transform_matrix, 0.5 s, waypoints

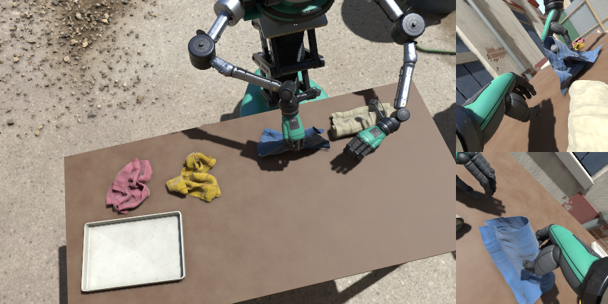R 568 -153 888, -6 0 -100, 100 3 -6, 35, tips 15 21 125, 21 72 126, 4 70 126, -12 58 120, -28 62 109. L 648 38 850, 24 -62 -75, -28 69 -66, 24, tips 15 -27 124, 21 -67 125, 4 -66 126, -13 -67 122, -27 -69 109. Base. Camera 1146 -445 2154, -42 3 -91, 21 97 -7
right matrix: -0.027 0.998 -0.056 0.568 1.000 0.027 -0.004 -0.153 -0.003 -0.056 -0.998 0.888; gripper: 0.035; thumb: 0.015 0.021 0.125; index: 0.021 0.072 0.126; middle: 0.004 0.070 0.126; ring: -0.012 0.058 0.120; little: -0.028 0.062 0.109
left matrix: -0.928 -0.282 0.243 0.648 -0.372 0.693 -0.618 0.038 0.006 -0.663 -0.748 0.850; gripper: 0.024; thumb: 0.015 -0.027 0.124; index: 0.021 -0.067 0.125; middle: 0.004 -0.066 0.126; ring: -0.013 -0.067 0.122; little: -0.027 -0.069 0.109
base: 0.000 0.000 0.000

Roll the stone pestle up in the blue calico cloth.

right matrix: -0.028 0.999 -0.019 0.614 1.000 0.028 -0.005 -0.153 -0.004 -0.019 -1.000 0.881; gripper: 0.020; thumb: 0.018 0.054 0.114; index: 0.020 0.052 0.120; middle: 0.004 0.058 0.122; ring: -0.012 0.058 0.121; little: -0.028 0.063 0.109
left matrix: -0.928 -0.282 0.243 0.647 -0.372 0.693 -0.618 0.038 0.006 -0.664 -0.748 0.851; ring: -0.013 -0.066 0.122; little: -0.027 -0.069 0.110
